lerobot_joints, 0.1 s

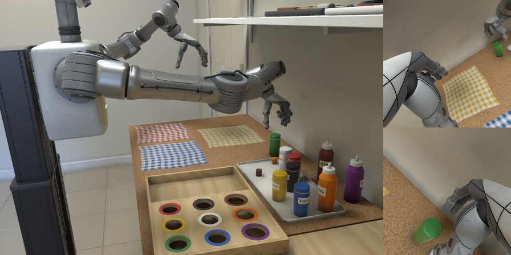R joints 76 21 -58 54 -130 64 -140, 789 36 144, -1 -1 -100, 99 17 -1, 68, tips 12 8 133, 25 93 135, 6 93 135, -11 43 72. L joints 55 79 -19 121 -103 95 -131, 514 293 372, 0 0 -100, -100 0 0, 104, tips 9 10 133, 25 -112 135, 6 -113 135, -11 -113 131. Torso joints 734. Base. Camera 147 -1116 568, 23 92 -32, 97 -26 -4
{"right_j1.pos": 76.4, "right_j2.pos": 20.8, "right_j3.pos": -58.3, "right_j4.pos": 54.5, "right_j5.pos": -130.1, "right_j6.pos": 64.3, "right_j7.pos": -140.2, "right_grip.pos": 66, "right_thumb_x.pos": 11.7, "right_thumb_y.pos": 8.4, "right_thumb_z.pos": 133.5, "right_index_x.pos": 25.2, "right_index_y.pos": 93.3, "right_index_z.pos": 135.3, "right_middle_x.pos": 6.3, "right_middle_y.pos": 92.8, "right_middle_z.pos": 135.3, "right_ring_x.pos": -10.8, "right_ring_y.pos": 43.5, "right_ring_z.pos": 71.7, "left_j1.pos": 55.2, "left_j2.pos": 78.8, "left_j3.pos": -19.2, "left_j4.pos": 120.9, "left_j5.pos": -103.0, "left_j6.pos": 95.0, "left_j7.pos": -130.7, "left_grip.pos": 100, "left_thumb_x.pos": 8.8, "left_thumb_y.pos": 9.9, "left_thumb_z.pos": 133.1, "left_index_x.pos": 24.9, "left_index_y.pos": -112.5, "left_index_z.pos": 134.8, "left_middle_x.pos": 6.5, "left_middle_y.pos": -112.6, "left_middle_z.pos": 135.3, "left_ring_x.pos": -11.4, "left_ring_y.pos": -113.1, "left_ring_z.pos": 131.3, "t1.pos": 733.9, "forward.pos": 0.0, "left.pos": 0.0, "turn_left.pos": 0.0}

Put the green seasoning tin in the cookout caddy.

{"right_j1.pos": 76.0, "right_j2.pos": 19.1, "right_j3.pos": -58.7, "right_j4.pos": 51.6, "right_j5.pos": -131.0, "right_j6.pos": 62.0, "right_j7.pos": -140.4, "right_grip.pos": 65, "right_thumb_x.pos": 11.7, "right_thumb_y.pos": 9.1, "right_thumb_z.pos": 134.0, "right_index_x.pos": 25.3, "right_index_y.pos": 92.8, "right_index_z.pos": 135.3, "right_middle_x.pos": 7.3, "right_middle_y.pos": 92.8, "right_middle_z.pos": 135.3, "right_ring_x.pos": -10.1, "right_ring_y.pos": 43.4, "right_ring_z.pos": 71.3, "left_j1.pos": 55.2, "left_j2.pos": 78.8, "left_j3.pos": -19.1, "left_j4.pos": 120.9, "left_j5.pos": -103.0, "left_j6.pos": 95.0, "left_j7.pos": -130.7, "left_grip.pos": 100, "left_thumb_x.pos": 8.8, "left_thumb_y.pos": 9.9, "left_thumb_z.pos": 133.1, "left_index_x.pos": 24.9, "left_index_y.pos": -112.5, "left_index_z.pos": 134.8, "left_middle_x.pos": 6.5, "left_middle_y.pos": -112.6, "left_middle_z.pos": 135.3, "left_ring_x.pos": -11.4, "left_ring_y.pos": -113.1, "left_ring_z.pos": 131.3, "t1.pos": 734.0, "forward.pos": -0.1, "left.pos": 0.1, "turn_left.pos": 0.0}
